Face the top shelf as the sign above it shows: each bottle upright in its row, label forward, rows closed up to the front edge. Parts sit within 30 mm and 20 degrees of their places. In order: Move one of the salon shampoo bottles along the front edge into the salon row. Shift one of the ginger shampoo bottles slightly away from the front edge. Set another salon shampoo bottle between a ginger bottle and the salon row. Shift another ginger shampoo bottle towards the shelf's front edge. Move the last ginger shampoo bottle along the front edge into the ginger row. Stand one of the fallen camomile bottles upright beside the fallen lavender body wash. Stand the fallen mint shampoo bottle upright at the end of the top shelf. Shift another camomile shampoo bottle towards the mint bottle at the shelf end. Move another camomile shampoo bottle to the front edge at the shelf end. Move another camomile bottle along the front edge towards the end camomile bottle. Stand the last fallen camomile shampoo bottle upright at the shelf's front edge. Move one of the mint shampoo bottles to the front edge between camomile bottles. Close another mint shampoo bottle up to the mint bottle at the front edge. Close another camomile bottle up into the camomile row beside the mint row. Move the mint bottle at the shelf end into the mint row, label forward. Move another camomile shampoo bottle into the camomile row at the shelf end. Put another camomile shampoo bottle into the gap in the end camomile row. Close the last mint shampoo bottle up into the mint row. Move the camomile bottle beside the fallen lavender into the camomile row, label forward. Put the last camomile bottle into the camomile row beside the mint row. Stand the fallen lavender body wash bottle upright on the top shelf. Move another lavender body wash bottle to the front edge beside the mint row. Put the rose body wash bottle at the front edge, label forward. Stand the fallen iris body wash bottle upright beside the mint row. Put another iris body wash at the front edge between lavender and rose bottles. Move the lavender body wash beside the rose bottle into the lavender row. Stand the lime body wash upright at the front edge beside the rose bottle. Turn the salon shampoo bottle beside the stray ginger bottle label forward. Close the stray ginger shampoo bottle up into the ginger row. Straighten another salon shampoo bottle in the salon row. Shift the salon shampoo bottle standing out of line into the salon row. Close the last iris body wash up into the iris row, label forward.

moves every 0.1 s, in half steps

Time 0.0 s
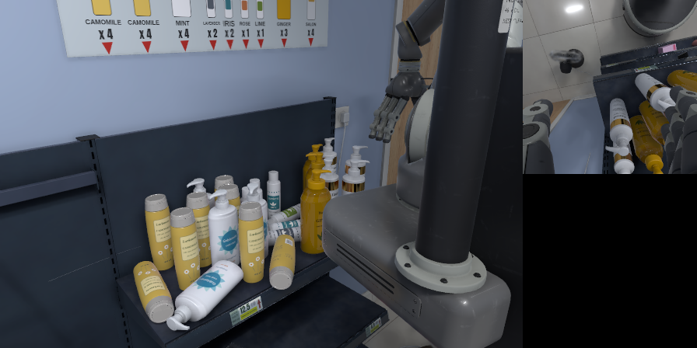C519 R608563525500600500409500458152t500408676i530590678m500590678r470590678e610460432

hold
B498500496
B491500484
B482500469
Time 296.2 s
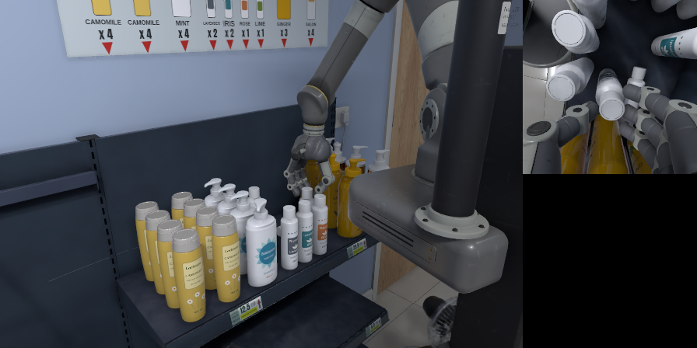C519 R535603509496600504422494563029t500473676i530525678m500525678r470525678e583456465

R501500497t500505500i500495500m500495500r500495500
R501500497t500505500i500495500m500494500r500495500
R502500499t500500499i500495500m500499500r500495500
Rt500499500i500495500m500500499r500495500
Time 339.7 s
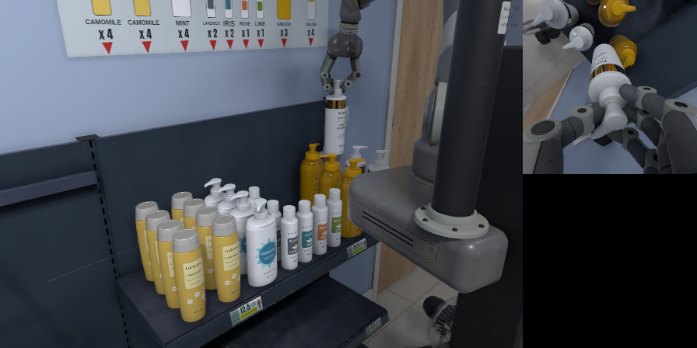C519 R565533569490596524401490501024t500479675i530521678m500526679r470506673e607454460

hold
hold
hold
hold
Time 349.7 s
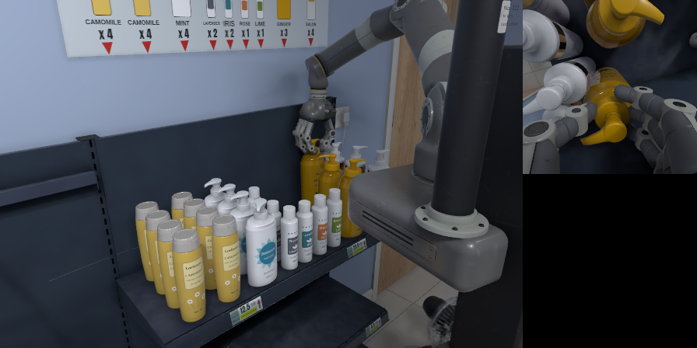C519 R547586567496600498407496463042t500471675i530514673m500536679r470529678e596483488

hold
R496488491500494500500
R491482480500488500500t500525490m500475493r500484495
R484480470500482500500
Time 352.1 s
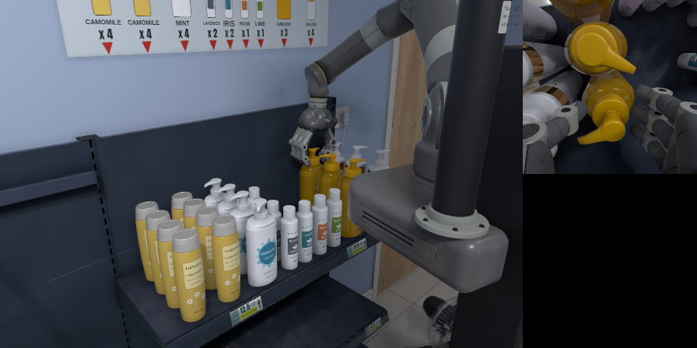C519 R544592553494600497410493457062t500456676i530541678m500542678r470541678e600478484

hold
hold
hold
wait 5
R502482499500502500500
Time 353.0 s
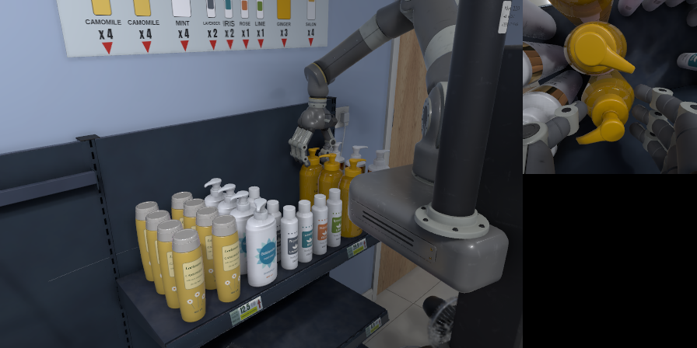C519 R544591553494600497410493457062t500456676i530541678m500542678r470541678e600478484

R504462500501504502500
R514442502501510502500
R527432505500516504500t500504500i500495500m500496500r500496500
R548438504499522503500t500505500m500495500r500495500
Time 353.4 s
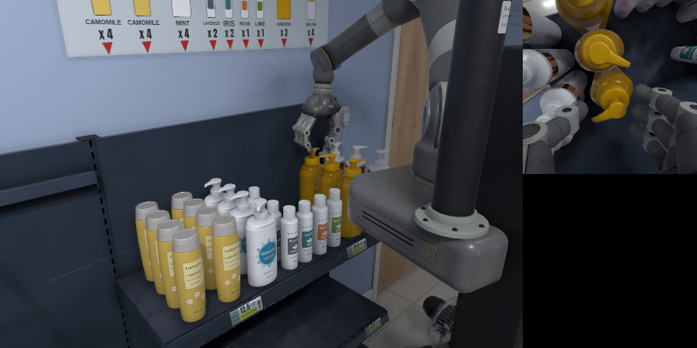C519 R548578554491600498407491466059t500458676i530539678m500540678r470540678e603472479

R571452500500526500500t500505500i500495500r500495500
R598470497501532497500t500505500i500495500m500495500r500495500
R615484496500536496500t500505500m500495500r500496500
R612500499498532496500t500504499i500498499m500499500r500498499e539488475
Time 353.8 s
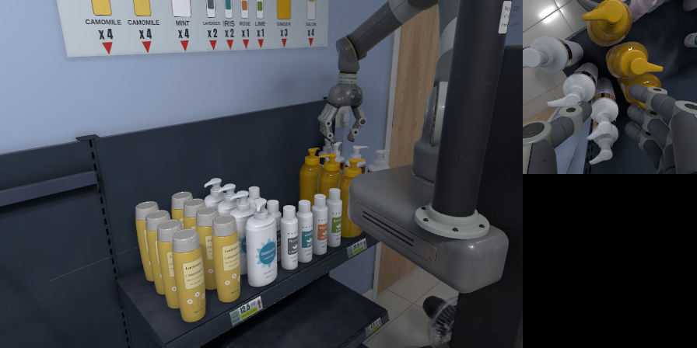C519 R570573553493600501401493490048t500463676i530534678m500534678r470534678e610464471

R594512503497526497500t500509498i500495499m500496499r500495499e536502488
R564518506497518499500t500501500i500499500m500499500r500499500
R537518505499512498500
R516510501
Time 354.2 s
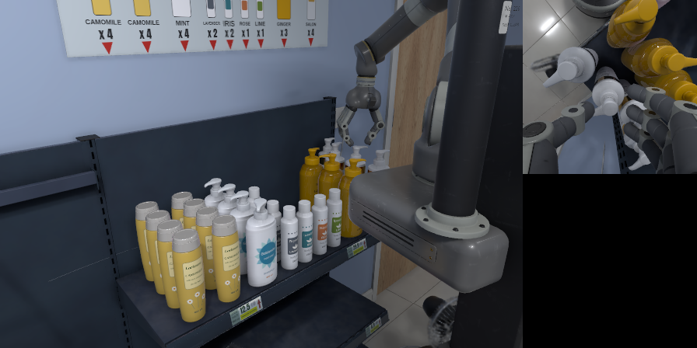C519 R583576554494600500400494502044t500466676i530532678m500533678r470533678e616465469

Ri500501500
hold
hold
R496536502
R496568500t500504500i500496500m500496500r500496500
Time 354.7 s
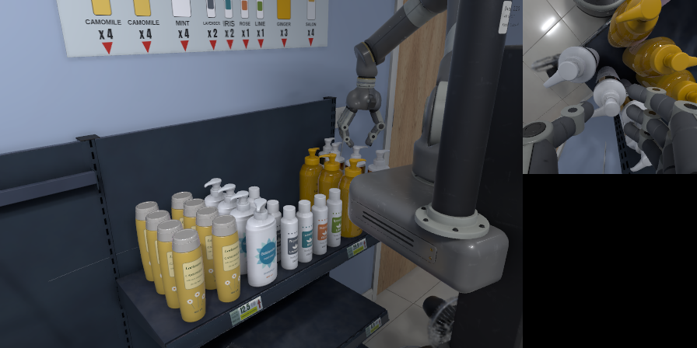C519 R583579554494600500400494502045t500465676i530533678m500533678r470533678e616466471

R496572500t500512500i500488500m500489500r500488500
R498554501t500512500i500488500m500489500
R499528498t500512500i500488500m500489500r500488500
Rt500503500i500500499m500499500r500501500
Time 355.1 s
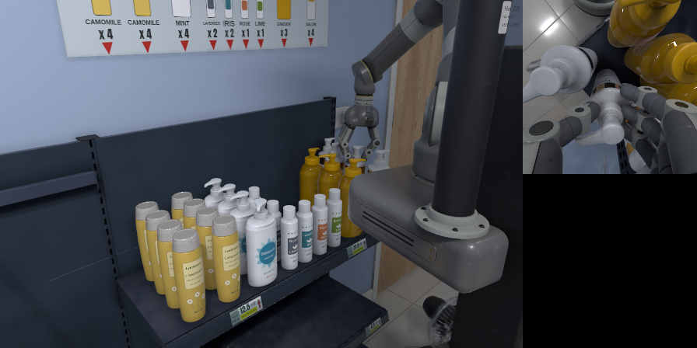C519 R582591554494600500400494502028t500474676i530522678m500526678r470522678e616471475

R502502499t500509496i500498498m500495498r500498498
Rt500519491i500493496m500488495r500493496
R502502499t500526487i500488496m500483494r500487495
R502500499m500482494
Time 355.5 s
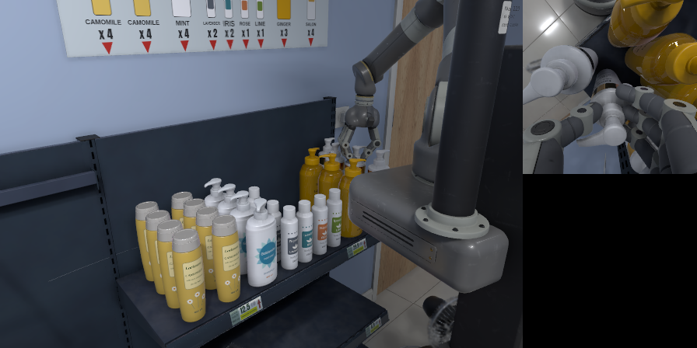C519 R582591554494600500400494502025t500479674i530514675m500527678r470519676e617471475

Rt500524489i500493498m500479494r500488496
Rt500521491i500498500m500480494r500489497
Rt500516494i500502501m500483495r500492498
Rt500515494
Ri500503501
hold
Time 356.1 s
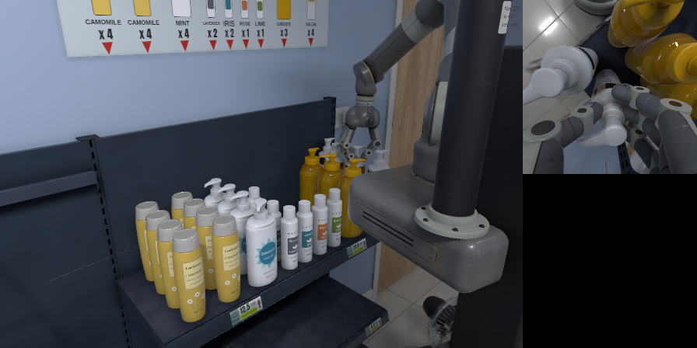C519 R583591554494600500400494502025t500479675i530511674m500527678r470519677e617471475

R500492500
R500486500
R500474500t500517493i500499500r500491497
R500468500t500520491i500498499m500481494r500490496
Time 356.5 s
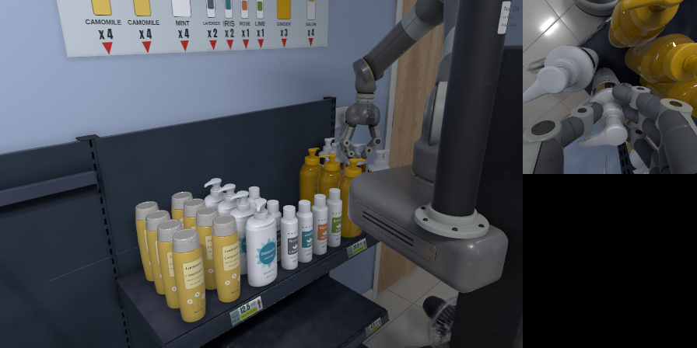C519 R583588554494600500400494502025t500479675i530511674m500527678r470519677e616470474

R500476500t500523490i500496499m500479494r500488496
R500484500t500524489m500478493r500487495
Rt500524489i500497499m500477493r500486495
Ri500497499m500476492r500485495
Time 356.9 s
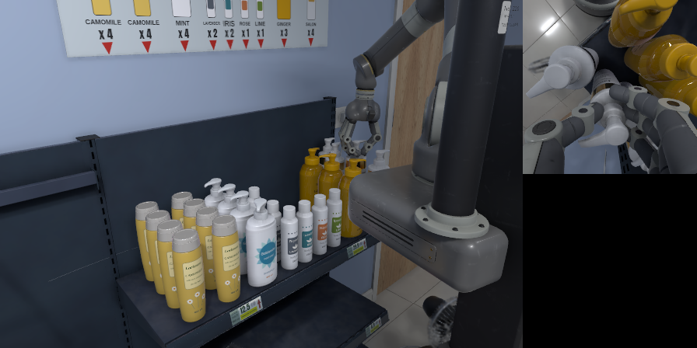C519 R583586554494600500400494502024t500480674i530507673m500528679r470519677e616469473

hold
hold
hold
hold
